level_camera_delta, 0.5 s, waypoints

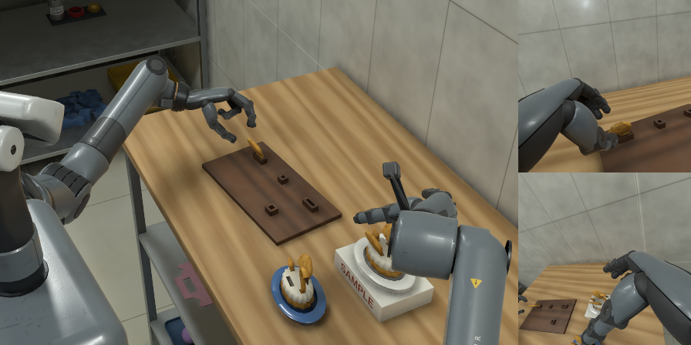R 200 718 829, -40 59 70, 90 11 43, 96, tips 17 -13 122, 29 106 124, 6 107 125, -18 107 121. L -41 946 1363, 59 76 -27, -76 43 -48, 35, tips 17 -21 123, 26 -73 125, 6 -72 125, -13 -40 66. Base. Camera 1029, 0 62 79, 100 0 0

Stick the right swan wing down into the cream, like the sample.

R500500500 L525522482498499500484t500492500i500509500m500510500r500500500 B500500500
